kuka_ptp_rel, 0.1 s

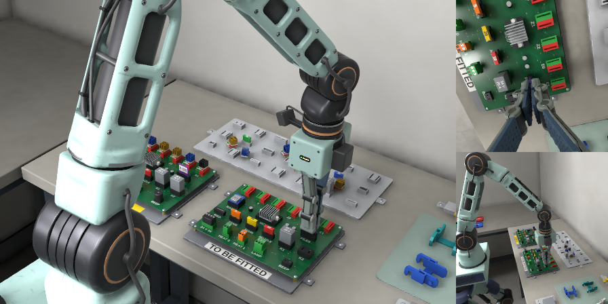R joints -5 17 -19 120 8 44 68, 422 -84 49, 0 0 -100, 100 5 0, 2. Torso joints 313. Base. Camera -336 -493 749, 66 51 -55, 63 -78 3

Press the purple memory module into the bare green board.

GRIP(17.6)
